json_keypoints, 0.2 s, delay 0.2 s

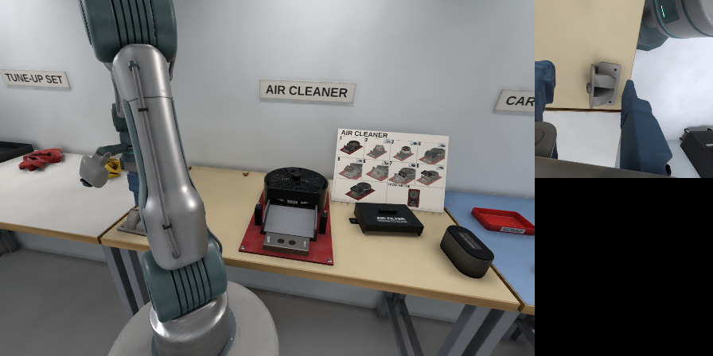R 390 128 131, -10 6 -99, -80 59 12, 90. Base. Camera -322 -41 536, 85 -27 -45, -29 -96 2
{"arm": {"points": [402.0, 120.3, 249.9, 434.2, 95.3, 124.3, 346.4, 160.3, 137.0]}, "base": [0.0, 0.0, 0.000]}

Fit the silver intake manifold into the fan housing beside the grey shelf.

{"arm": {"points": [405.2, 142.2, 203.4, 437.9, 121.3, 77.2, 345.5, 179.1, 91.6]}, "base": [0.1, 0.0, 0.001]}
